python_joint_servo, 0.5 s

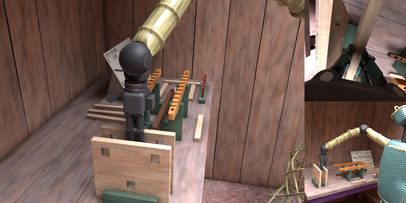R joints 115 -8 40 72 -40 -56 66, 821 180 187, 0 -1 -100, -26 -97 1, 20. Torso joints 725. Base. Camera 807 926 621, -4 -92 -40, -100 4 0
arm.servo_j([2.013, -0.140, 0.693, 1.253, -0.702, -0.976, 1.159])
arm.gripper.move(0.020)
torso.move(0.725)
base.move(0.000, 0.000, 0.000)

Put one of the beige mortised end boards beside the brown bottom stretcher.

arm.servo_j([2.138, -0.075, 0.758, 1.295, -0.676, -1.083, 1.143])
arm.gripper.move(0.000)
